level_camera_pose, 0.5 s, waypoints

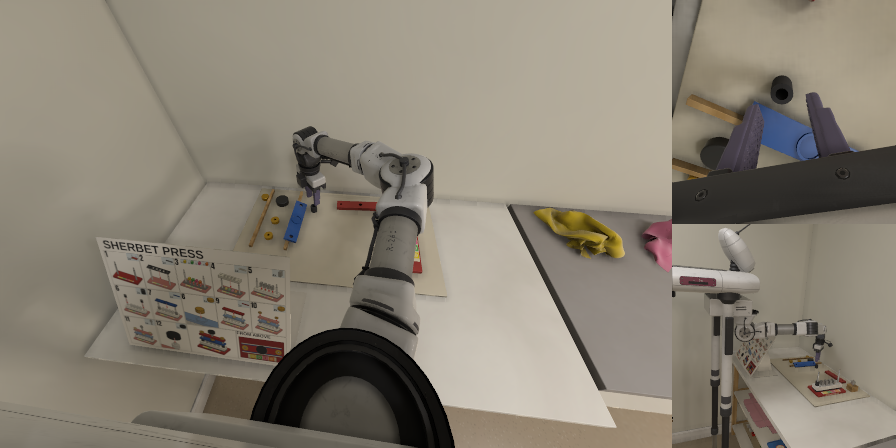R -82 583 613, 1 100 0, 58 -1 -82, 40. Base. Head 7 50. Camera 1462, 0 77 64, 100 0 0
R479646403501600500558499418040 B500500500 E500500

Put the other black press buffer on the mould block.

R479657404501600501557500418040
